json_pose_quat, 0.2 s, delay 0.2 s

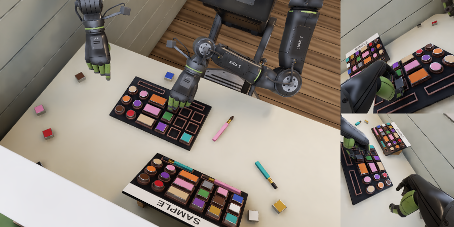R 492 -271 123, 0 0 -100, 82 57 0, 26, tips 15 18 124, 15 75 125, 6 44 74, -10 40 66, -22 39 59. L 463 -37 37, 14 -14 -98, -99 -4 -14, 14, tips 15 -26 124, 16 -66 125, 7 -44 63, -10 -42 56, -22 -42 51. Base. Camera 1008 226 965, -47 -24 -85, -45 89 0
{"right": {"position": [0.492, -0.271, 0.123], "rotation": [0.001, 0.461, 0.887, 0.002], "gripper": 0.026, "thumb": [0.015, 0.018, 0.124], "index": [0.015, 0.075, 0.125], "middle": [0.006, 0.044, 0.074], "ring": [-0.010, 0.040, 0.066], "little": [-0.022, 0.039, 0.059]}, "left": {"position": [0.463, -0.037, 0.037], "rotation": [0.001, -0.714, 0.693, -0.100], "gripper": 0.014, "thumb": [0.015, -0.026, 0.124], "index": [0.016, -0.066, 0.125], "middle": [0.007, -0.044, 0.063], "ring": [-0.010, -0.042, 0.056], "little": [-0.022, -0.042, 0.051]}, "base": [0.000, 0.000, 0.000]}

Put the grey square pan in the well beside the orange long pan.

{"right": {"position": [0.493, -0.271, 0.123]}, "left": {"position": [0.460, -0.033, 0.032], "rotation": [0.000, -0.716, 0.696, -0.053], "gripper": 0.000, "thumb": [0.016, -0.037, 0.121], "index": [0.017, -0.056, 0.122], "little": [-0.021, -0.041, 0.051]}}
